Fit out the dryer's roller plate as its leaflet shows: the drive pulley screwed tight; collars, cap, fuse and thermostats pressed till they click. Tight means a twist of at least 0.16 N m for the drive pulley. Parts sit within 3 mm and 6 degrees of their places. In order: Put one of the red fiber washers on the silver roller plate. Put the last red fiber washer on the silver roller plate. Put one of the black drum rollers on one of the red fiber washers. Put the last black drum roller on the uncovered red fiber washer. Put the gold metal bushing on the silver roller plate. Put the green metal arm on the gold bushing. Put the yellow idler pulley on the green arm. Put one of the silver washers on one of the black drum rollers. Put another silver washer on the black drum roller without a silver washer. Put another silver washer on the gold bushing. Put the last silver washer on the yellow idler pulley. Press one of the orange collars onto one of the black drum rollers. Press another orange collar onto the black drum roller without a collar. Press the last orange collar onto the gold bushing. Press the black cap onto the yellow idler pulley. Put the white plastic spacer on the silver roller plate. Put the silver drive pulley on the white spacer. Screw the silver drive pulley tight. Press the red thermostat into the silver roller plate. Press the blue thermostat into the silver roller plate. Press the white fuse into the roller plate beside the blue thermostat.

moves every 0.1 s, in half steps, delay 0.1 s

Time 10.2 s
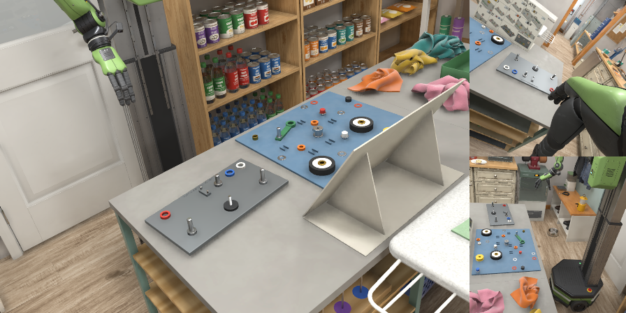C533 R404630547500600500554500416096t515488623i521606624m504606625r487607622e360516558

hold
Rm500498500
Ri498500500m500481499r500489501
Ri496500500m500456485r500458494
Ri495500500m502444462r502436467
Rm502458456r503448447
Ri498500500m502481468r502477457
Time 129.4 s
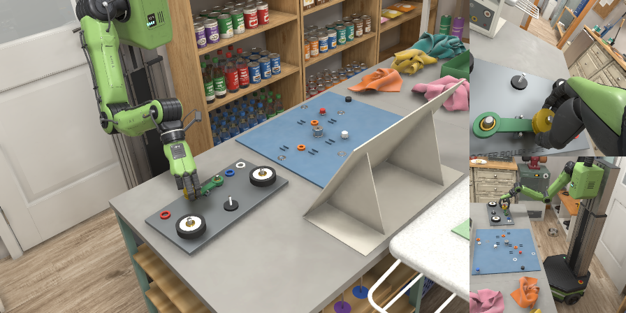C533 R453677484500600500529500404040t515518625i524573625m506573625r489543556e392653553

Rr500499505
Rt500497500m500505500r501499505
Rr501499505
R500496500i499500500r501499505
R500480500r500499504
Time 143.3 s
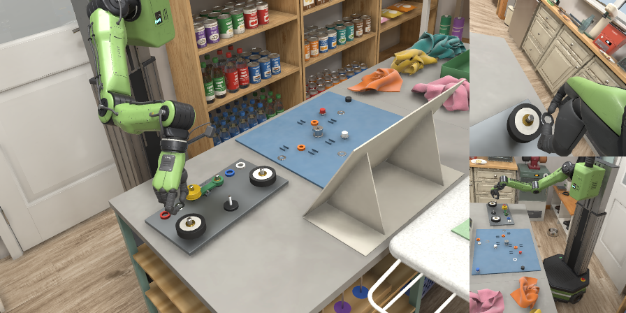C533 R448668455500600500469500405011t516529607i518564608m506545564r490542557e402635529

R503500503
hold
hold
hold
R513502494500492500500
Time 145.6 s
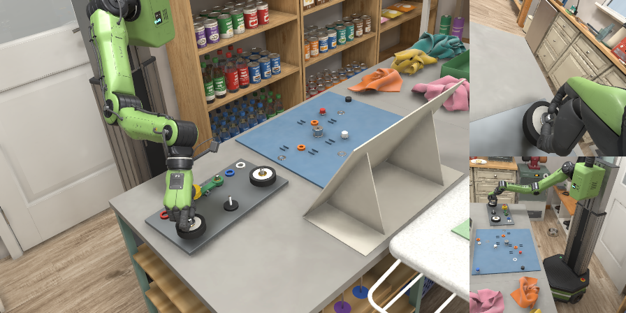C533 R454679452500600500485500401011t517528607i518564608m506545564r490542557e405636531

hold
hold
Rt500502499i501497499
Rt499500500i500499500
Rt500498500i500502500
Rt499497501i499503500
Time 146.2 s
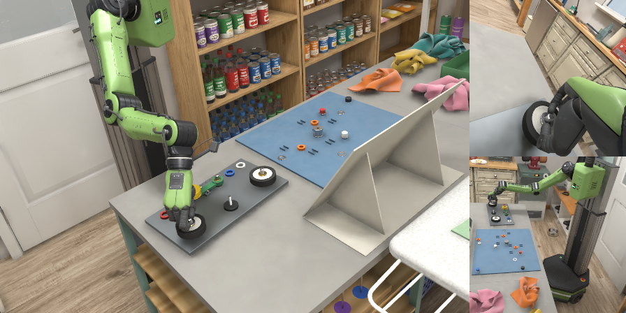C533 R453679452500600500485500401011t517528607i518564608m506545564r490542557e405636531

Rt500495500i499506500m500500501
Rt500495500i499507500m500499505r500499504
Rt500496499m500499507r500498506
Rm500499507r500498506
Rm500500505r500499505
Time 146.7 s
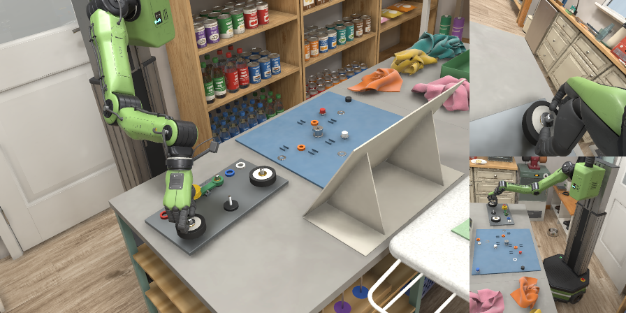C533 R453679452500600500485500401021t517521607i517572608m506543571r490540563e405636531

Rm500500503
R500488500500502500500
R500466500500504500500m500500501
R508444508500504500500
R519430524500500500500
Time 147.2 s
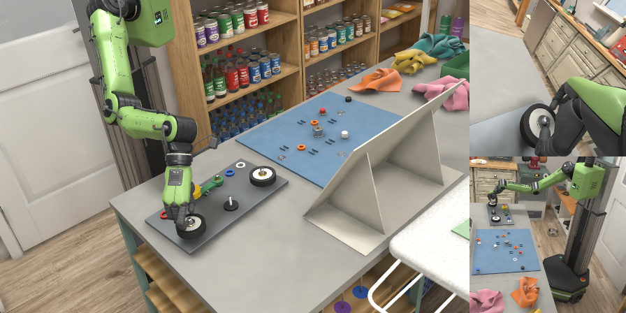C533 R453675452500600500483500401022t517521607i517572608m506543574r490540566e405636530

R536440546500490500500
R552466566500478500500
R561492578502470501500
R564500580502466501500
R563500576500464500500
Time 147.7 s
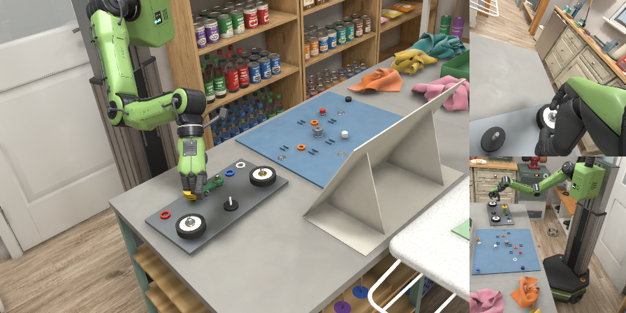C533 R466665469500600500502500400022t517521607i517572608m506543574r490540566e408640535

R560502574500464500500
R560502574502464499500
R562500574502464499500
R560500573500464500500
R558502573500464500500
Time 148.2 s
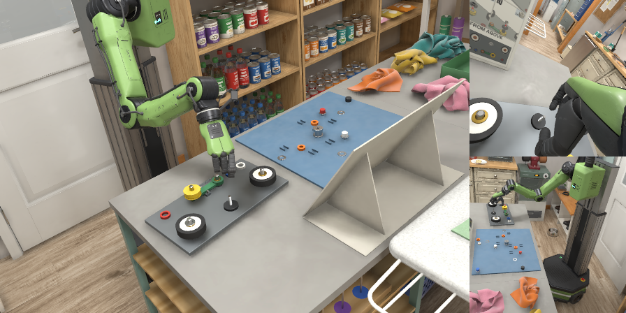C533 R480665486500600500531500405022t517521607i517572608m506543574r490540566e412645542

R557502571502466499500
R560500573502466499500
R560498573500464500500
R560500574500464500500
R560500574500464500500
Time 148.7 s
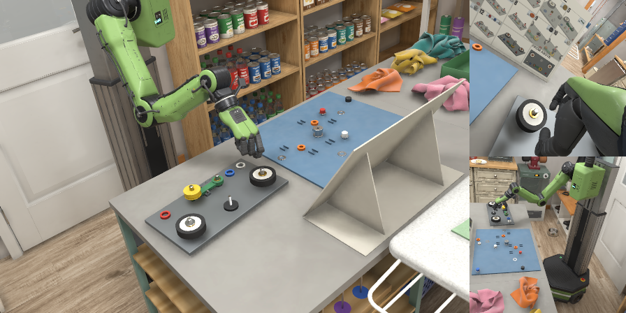C533 R494665504500600500560500420022t517521607i517572608m506543574r490540566e420650553

R560500574500464500500
R558500573500466500500
R555500572502468499500
R542500555501476498500
R523500529499488498500
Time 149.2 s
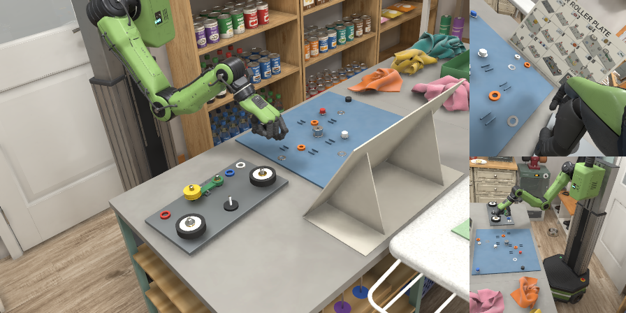C533 R509665523500600500582500442022t517521607i517572608m506543574r490540566e432651566

hold
hold
R513528511502494501500
R525556522502490501500
R527578523500490500500
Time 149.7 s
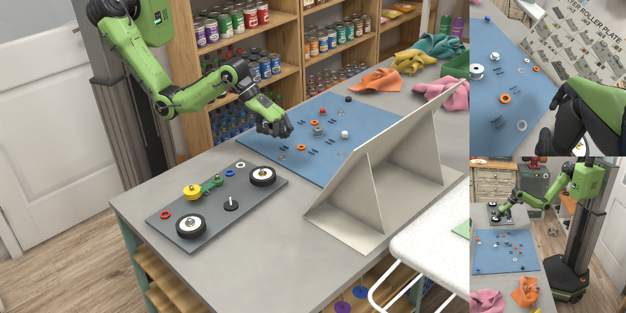C533 R512669525499600500584501446022t517521607i517572608m506543574r490540566e432651568

R521582517500492500500
R511576509500494500500
R504560505
R501540502
R500524500
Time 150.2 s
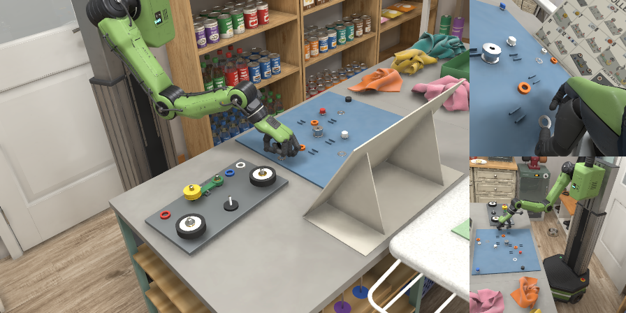C533 R515687528499600501587501450022t517521607i517572608m506543574r490540566e431654572

R500512500
hold
hold
Rt500505500i500496500
Ri500495500
hold
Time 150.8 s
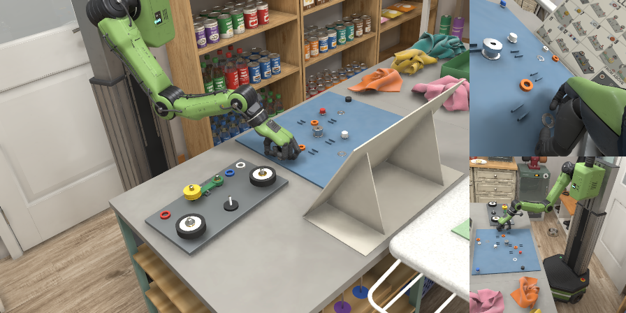C533 R516689528500600500587500450021t517522607i517572608m506543574r490540566e430654573

Rt500502500i500495501
R500500500t500502500i500496501
Ri500495501
R500502500t501503500i501495500
Rt500502500i500497500
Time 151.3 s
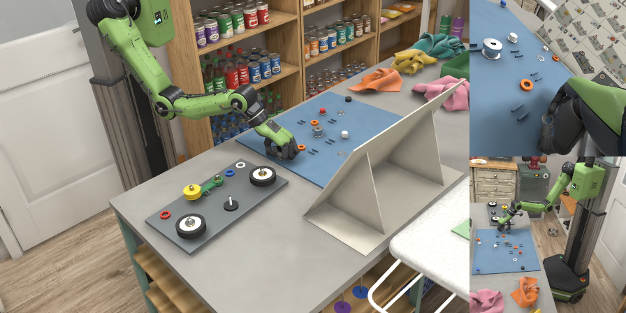C533 R516689528500600500587500450012t517527607i518564608m506543574r490540566e431654573

Rt500501499i500498499
Rt500503498i501496498m500500497r500500497
hold
Rt500505498i501495498m500500497r500500497
Rm500500497r500500497
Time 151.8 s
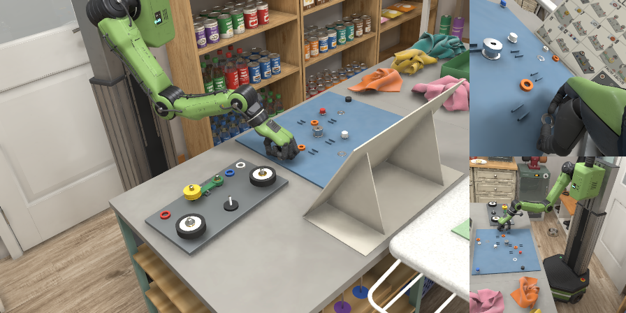C533 R515689528500600500587500450011t517528607i518564608m506543572r490540563e431654573

Rt500504498m500500497
Rm500500497r500500497
hold
Rm500500497r500501498
R500498500
R500492500
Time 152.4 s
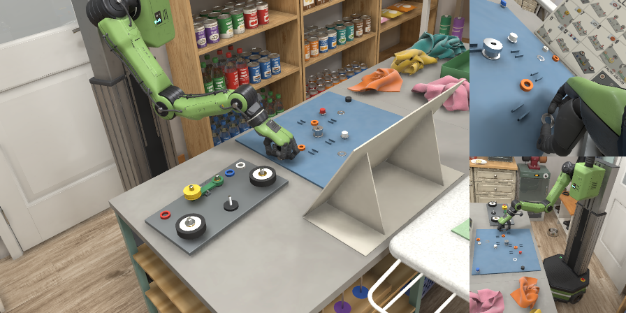C533 R515689528500600500587501450011t517528607i518564608m506543567r490540559e431654573

R499480498499500498500m500501499r500501499
R499458498
R499436496t500503498i501496498
R495418491500504500500m500500501r500500501
R486416481500508500500m500500502r500500502
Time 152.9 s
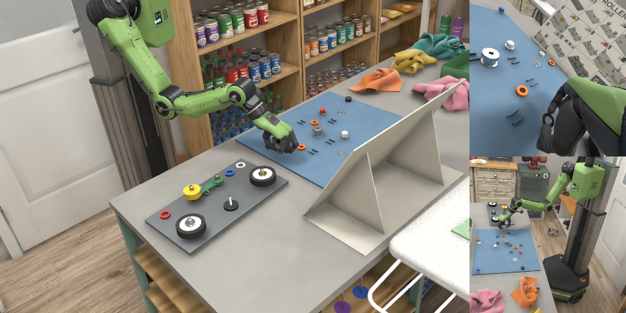C533 R515681528500600500587500450011t518528607i518564608m506544565r490542558e431653572

R471438456500518500500t500502499i500496499
R456470433501528502500m500500502
R449490423501534502500
R449498421500534500500
R447500421500534500500
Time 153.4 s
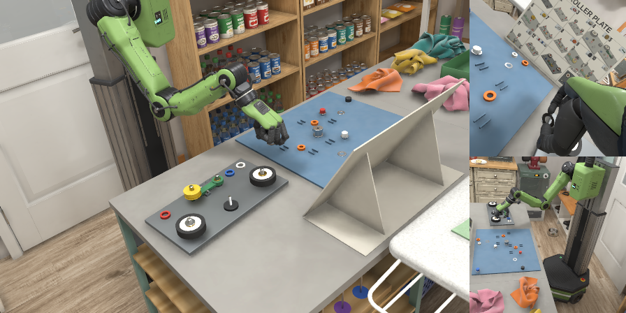C533 R507668516500600500576500435011t518528607i517564609m506544567r490542560e430651562

R447500421500534500500
R450500425500532500500
R456500433500528500500
R472500458498516501500
R487498483498506501500
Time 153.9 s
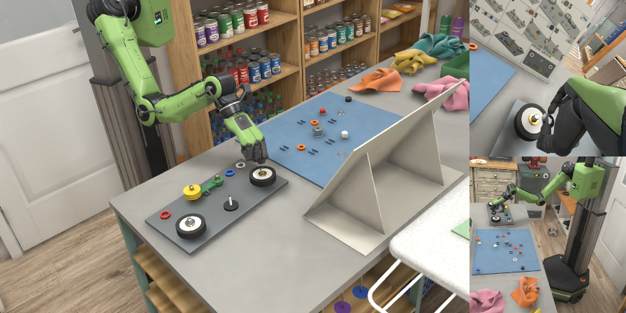C533 R495668497500600501554500416011t518528607i517564609m506544568r490542560e422648551

hold
hold
R512502505501494502500
R526506509501490502500
R532508512500488500500
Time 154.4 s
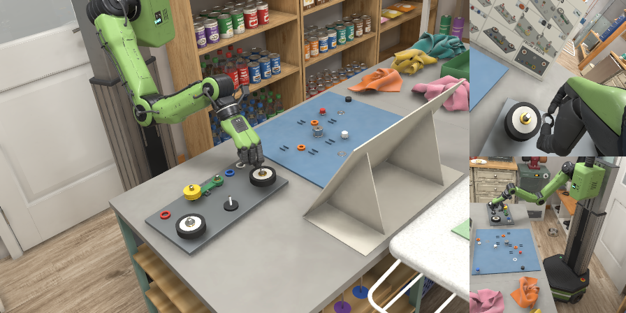C533 R494668495500600500553500415011t518528607i517564609m506544568r490542560e421648550

R530512512500488500500
R519520509500492500500
R510528506499496498500
R502534501500498500500
R500534500500498500500
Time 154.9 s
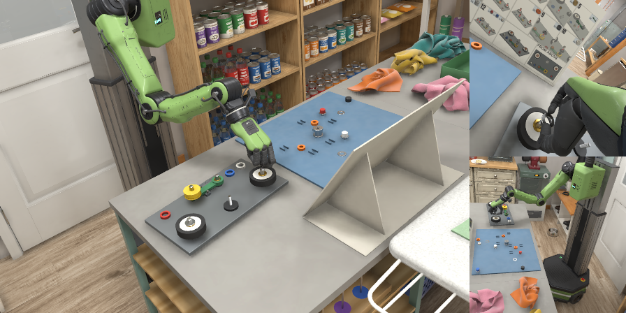C533 R500673498500600500560500420011t518528607i517564609m506544568r490542560e425648552

R500530500
R500522500
R500514500
hold
Rt499502499i501496498
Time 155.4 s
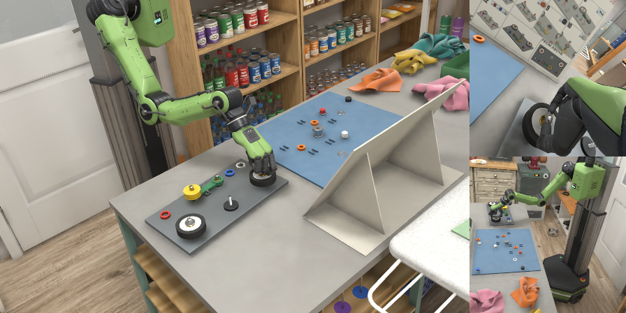C533 R500678498500600500561500421010t518528606i518563608m506544568r490542560e424649554

Rt500503499i501496499
Rt500503499
Rm500500499
Rt500504499i500497499r500500499
Rt500501499i500499499
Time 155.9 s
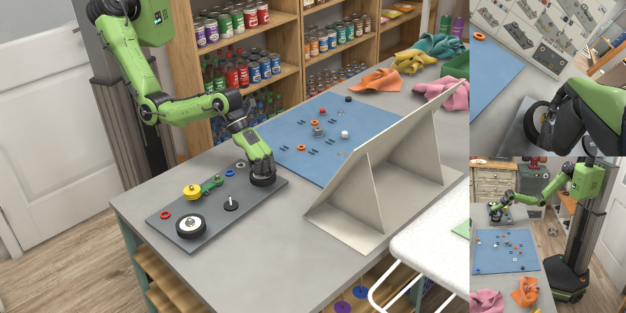C533 R500679498500600500561500421007t518530606i519559607m506544568r490542560e424649554

Rt500499500i500501500m500500501r500500501
Rt500497500i500502500m500500501r500500501
Rt500496501i500503500
Rt499496500i499504500
Rt499493500i499510500m500500502r500499501
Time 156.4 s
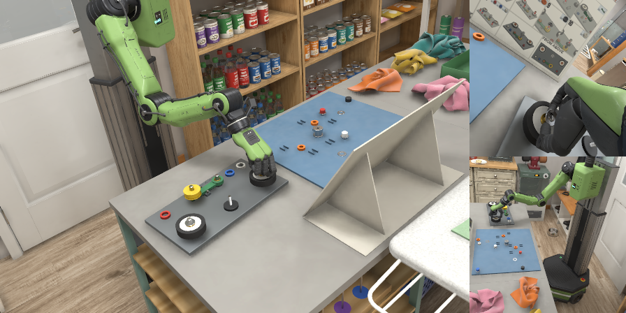C533 R500679497500600500561500421010t518528607i519561607m506544568r490542560e424649554

Rt499495500m500499504r500499504
Rt499498499m500499505r500499505
Ri499502501m500500504
Rr500500502
Rr500500501
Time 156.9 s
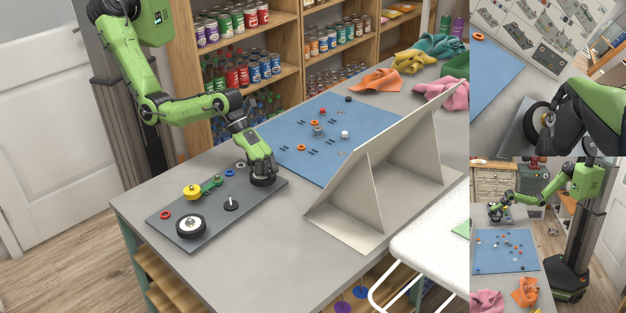C533 R500679497500600500561500421020t517523606i517571608m506544574r490541565e424649554

Rm500500501
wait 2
R501482502
R499466504
R496468516498498501500
R493484527500496500500
R493498527500496500500
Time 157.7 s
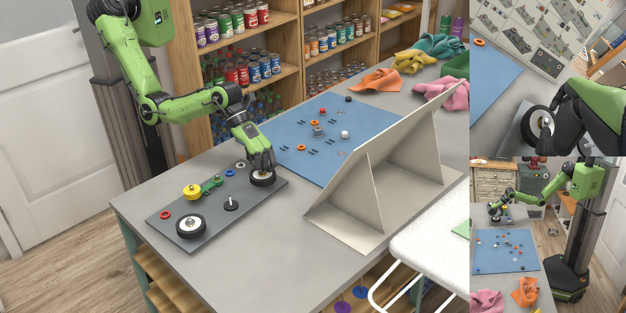C533 R500674499500600500562500421020t517523606i517571608m506544574r490541565e423649554

R497504518500496500500
R500508506
R502506501
R502504501
R502502501
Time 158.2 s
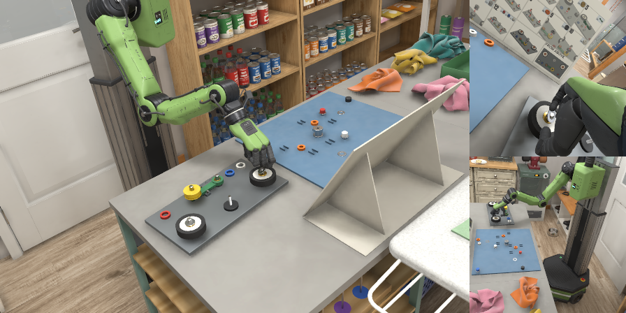C533 R499675502500600500563500422020t517523606i517571608m506544574r490541565e422651556

R502504501
hold
R502502501500498500500
R502502501
R502502501
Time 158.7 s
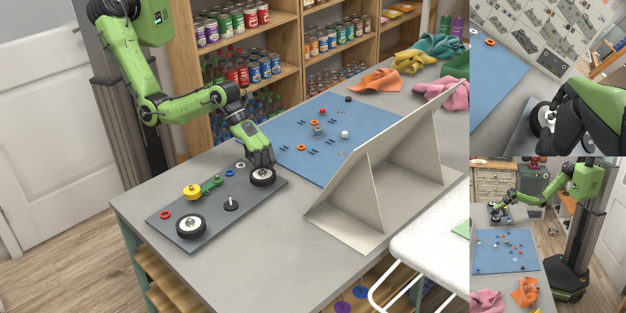C533 R499676503500600500564500423020t517523606i517571608m506544574r490541565e423651556

R502502499
hold
hold
hold
R495464497500504500500t500499500i500501500
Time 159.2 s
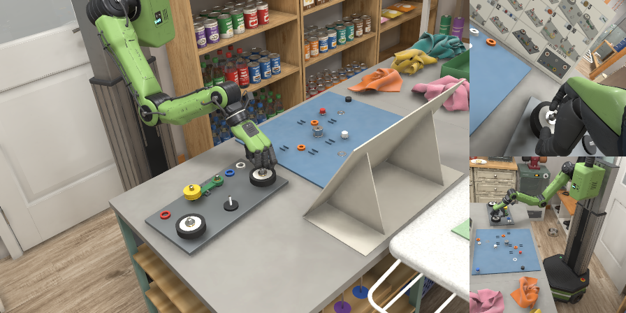C533 R500676503500600500564500423020t517523606i517571608m506544574r490541565e423651556

R487432489500510500500
R463436471500520500500
R437468453500530500500
R424490444500536500500
R424498442500538500500
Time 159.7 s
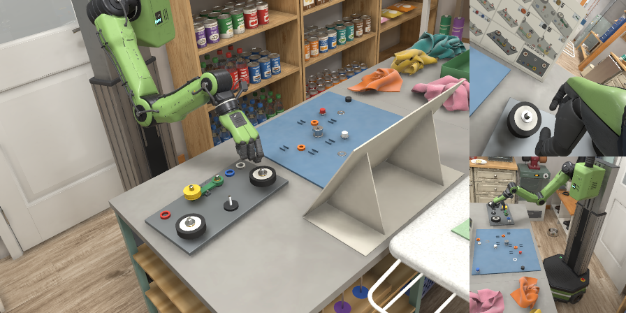C533 R489665494500600500547500412021t517522606i517572608m506544574r490541565e418648548

R427498446501538502500
R427500448501538502500
R429500447500538500500
R432500449500538500500
R435498452500536500500
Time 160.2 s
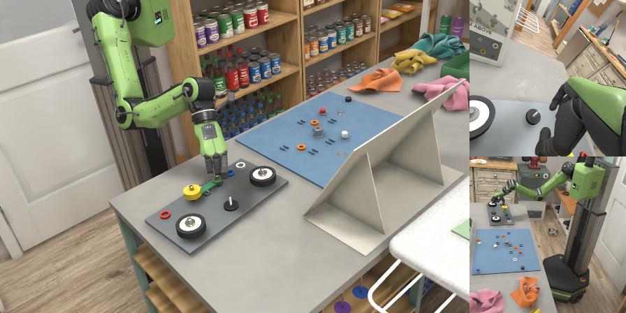C533 R471665481500600500515500401021t517522606i517572608m506544574r490541565e407645540

R440498457500534500500
R461500473501522502500
R485500490
hold
hold
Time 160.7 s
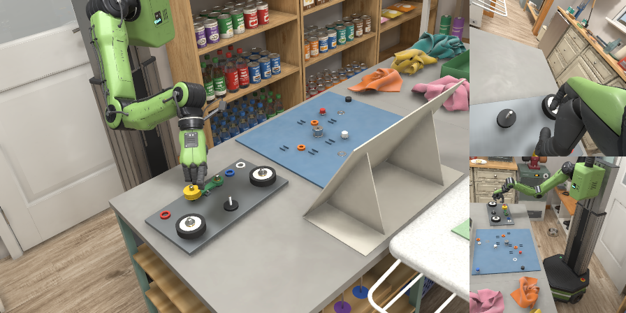C533 R463665475500600500499500400021t517522606i517572608m506544574r490541565e404642537

hold
B500500505
B500500515
B500500528
B500500539
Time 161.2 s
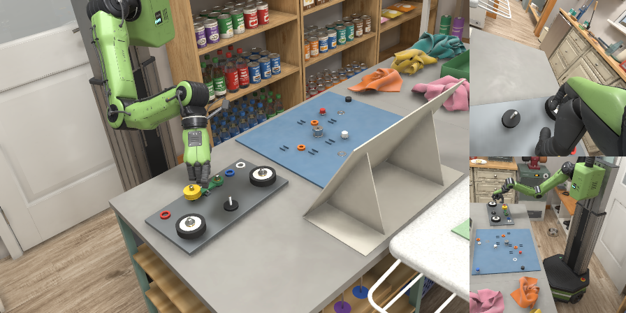C533 R469665477500600500503500400021t517522606i517572608m506544574r490541565e407642537

R502498501 B500500548
R502498502 B500500557
B500500565
R502500502 B500500572
B500500577
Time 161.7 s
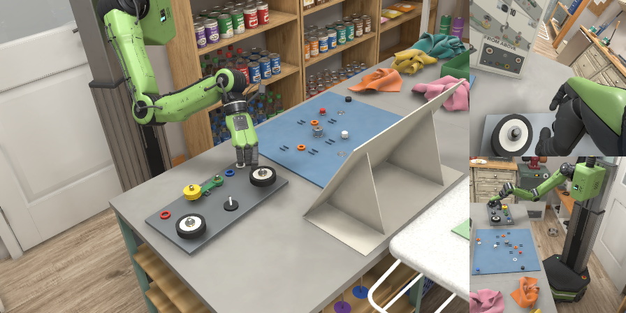C533 R497665493500600500521501402021t517522606i517572608m506544574r490541565e424642539

B500500581
B500500583
B500500584
B500500584
B500500581
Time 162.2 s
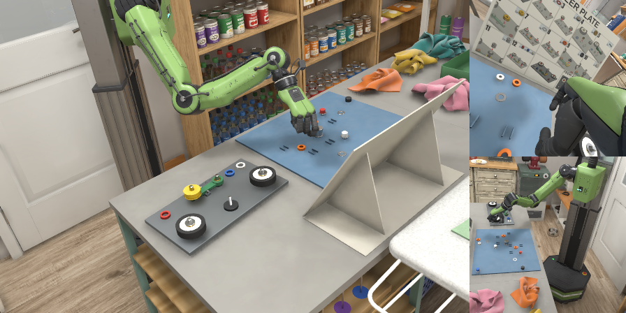C533 R536665528499600500548501412021t517522606i517572608m506544574r490541565e451642551

B500500576
B500500571
B500500564
B500500555
B500500546
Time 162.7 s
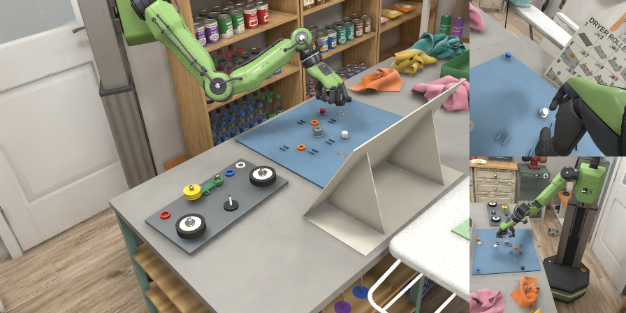C533 R560665566499600500569501428021t517522606i517572608m506544574r490541565e473642567

R498500499 B500500536
B500500525
B500500513
R499500497
hold
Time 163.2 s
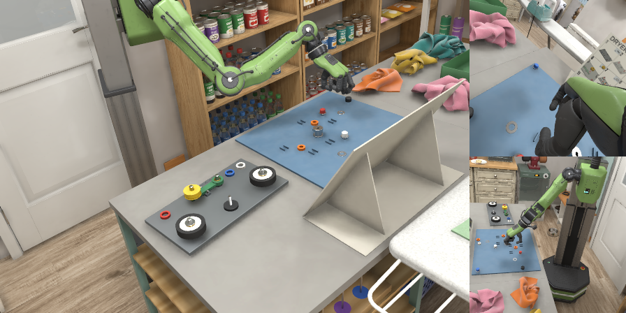C533 R566665582499600500576500435021t517522606i517572608m506544574r490541565e481642576

R500500500
hold
hold
R510522517500488500500
R521548533501476498500
R526572540501470498500
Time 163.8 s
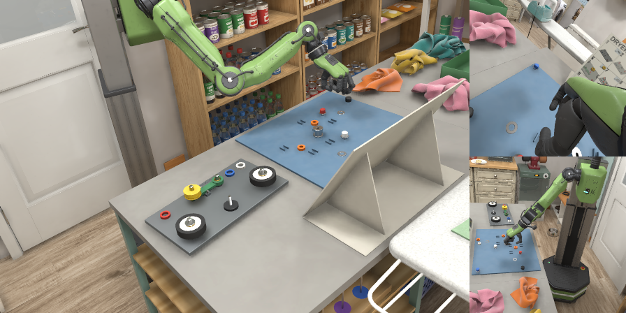C533 R567668584499600500579500439021t517522606i517572608m506544574r490541565e480644578

R524580536501472498500
R513578523500478500500
R503566509500486500500
R499548502501492498500
R500528500
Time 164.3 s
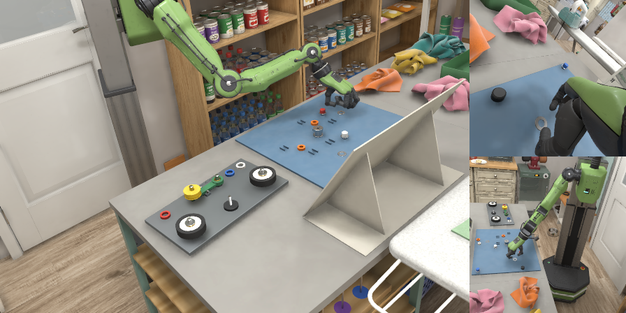C533 R571685590499600500589500454021t517522606i517572608m506544574r490541565e478647583

R501512503
hold
Ri500501500
hold
Rt500504500i500496500
Rt500505500
